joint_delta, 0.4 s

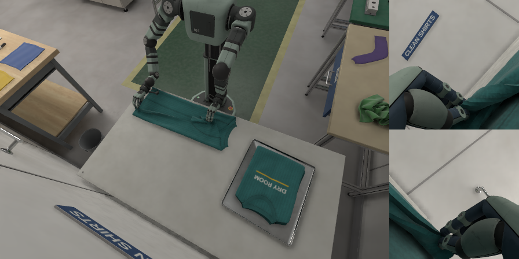R joints 18 43 113 70 -51 2 -120, 557 -316 843, 77 -1 -64, 64 1 77, 0, tips 12 33 105, 18 45 106, 2 43 106, -10 39 102. L joints 77 -1 3 100 -1 107 -4, 458 175 847, 73 0 -69, -69 0 -73, 0, tips 11 -32 104, 18 -43 106, 3 -43 105, -11 -38 102. Torso joints 840. Base. Camera 996 427 1859, -38 -26 -89, -44 90 -8

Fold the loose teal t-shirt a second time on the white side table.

R494508497515493505497529t501485499i499516499m501517499r500519501 L502500500510500508500529t502515500i500480500m501483500r499479500 B500500500
